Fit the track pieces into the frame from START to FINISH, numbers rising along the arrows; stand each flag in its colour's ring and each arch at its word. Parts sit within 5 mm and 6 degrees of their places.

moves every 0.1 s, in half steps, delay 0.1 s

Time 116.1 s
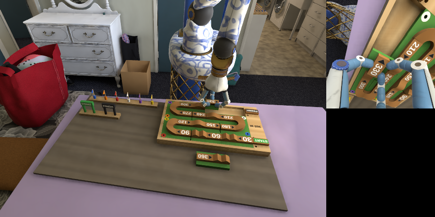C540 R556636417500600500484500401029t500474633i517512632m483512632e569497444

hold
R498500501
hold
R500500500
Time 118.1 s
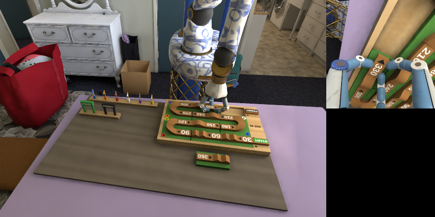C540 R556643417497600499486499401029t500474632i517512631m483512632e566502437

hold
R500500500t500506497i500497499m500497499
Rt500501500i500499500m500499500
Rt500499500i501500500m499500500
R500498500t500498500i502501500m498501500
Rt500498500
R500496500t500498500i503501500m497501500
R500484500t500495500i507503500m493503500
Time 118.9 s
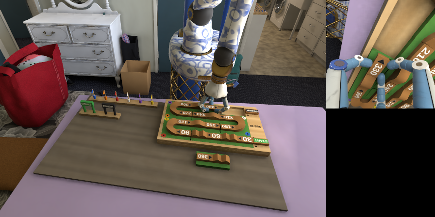C540 R556643417497600499486499401034t500471633i519513631m481513632e567502437

R500470500i507503501
R500456494t500498500m494502501
R498448482t500501500i503501501
R493460458503500501500
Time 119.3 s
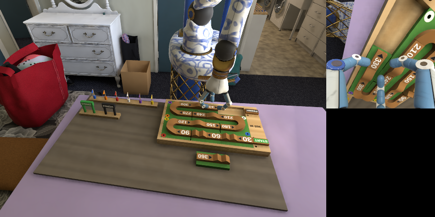C540 R556636416497600499486499401046t500467633i525516632m474515632e569498442

R488478432504500501500e526520489
R485494402506500498500e522540459
R482498382508500498500
R481500370506500498500
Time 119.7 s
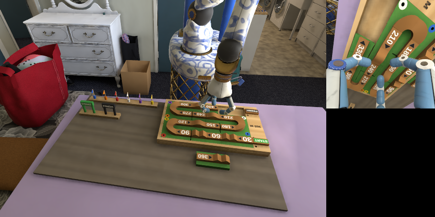C540 R554632400498600502486502401046t500469633i526516632m473515633e574500442

R479500366505500496500
R480504368505500496500
R479512370505500496500
R483528384503500497500e474592433
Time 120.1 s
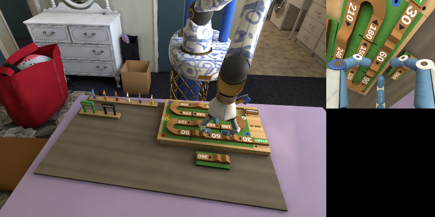C540 R551632373500600508486508401046t500469633i526516632m473515633e573515427

R486540404501500497500
R491540434499500498500
R495530459
R498516482
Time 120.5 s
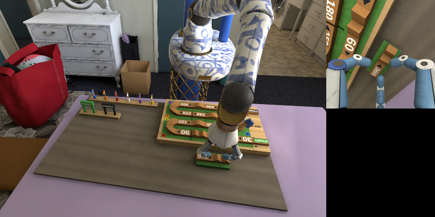C540 R548639355501599511486511402046t500469633i526516632m473515633e568533415

R500504494497500499500
R499500498
hold
R500502500
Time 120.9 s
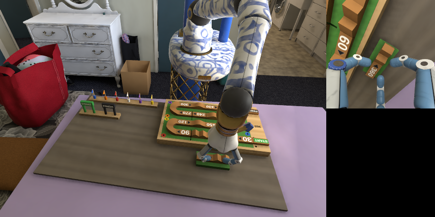C540 R548641353501599510486511402046t500469633i526516632m473515633e567536414

R500508500
R500514500
R499520498499502498500
R502522499
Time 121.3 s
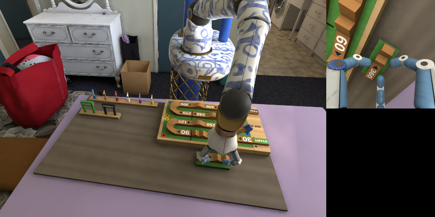C540 R548643353501599510486510402046t500469633i526516632m473515633e567537413

R500520500500500500500
R500514500t500502500i498498500m503499500
R500508500t500507500i493496500m508496500
R500504500t500510500i490494500m511494500
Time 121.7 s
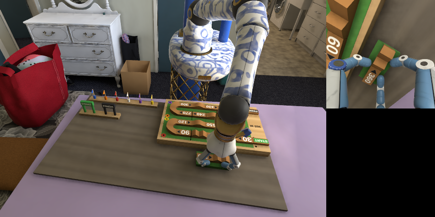C540 R548646353502599510485511402044t500470633i526515632m474515633e566539412

Rt500511500i491495500m506496500
Rt500499500i496497500m505497500
R500502500t500500498i499498498m502497498
Rt500503497i496495496m506495496
